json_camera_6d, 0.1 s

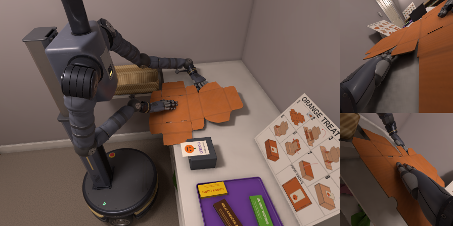R -48 6 1260, 31 59 75, 80 -58 13, 32, tips 55 103 75, 27 145 95, 4 156 98, -18 147 95, -39 122 87. L 197 -129 1397, 22 92 33, -43 -21 88, 29, tips 55 -104 75, 26 -142 100, 4 -153 102, -18 -145 98, -40 -121 88. Base. Camera 1602, -3 -74 -67
{"right": {"position": [-0.048, 0.006, 1.260], "rotation": [-0.513, -0.559, 0.651, 0.801, -0.584, 0.130], "gripper": 0.032, "thumb": [0.055, 0.103, 0.075], "index": [0.027, 0.145, 0.095], "middle": [0.004, 0.156, 0.098], "ring": [-0.018, 0.147, 0.095], "little": [-0.039, 0.122, 0.087]}, "left": {"position": [0.197, -0.129, 1.397], "rotation": [-0.878, 0.334, -0.344, -0.426, -0.215, 0.879], "gripper": 0.029, "thumb": [0.055, -0.104, 0.075], "index": [0.026, -0.142, 0.100], "middle": [0.004, -0.153, 0.102], "ring": [-0.018, -0.145, 0.098], "little": [-0.040, -0.121, 0.088]}, "base": [0.000, 0.000, 0.000]}

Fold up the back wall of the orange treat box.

{"right": {"position": [-0.050, 0.012, 1.263], "rotation": [-0.514, -0.561, 0.650, 0.812, -0.561, 0.158], "gripper": 0.017, "thumb": [0.055, 0.103, 0.074], "index": [0.027, 0.143, 0.097], "middle": [0.006, 0.148, 0.107], "ring": [-0.018, 0.142, 0.101], "little": [-0.041, 0.125, 0.083]}, "left": {"position": [0.186, -0.145, 1.380], "rotation": [-0.898, 0.302, -0.320, -0.393, -0.224, 0.892], "gripper": 0.029, "thumb": [0.057, -0.104, 0.074], "index": [0.027, -0.143, 0.098], "middle": [0.004, -0.154, 0.101], "ring": [-0.018, -0.145, 0.097], "little": [-0.040, -0.123, 0.084]}, "base": [0.000, 0.000, 0.000]}
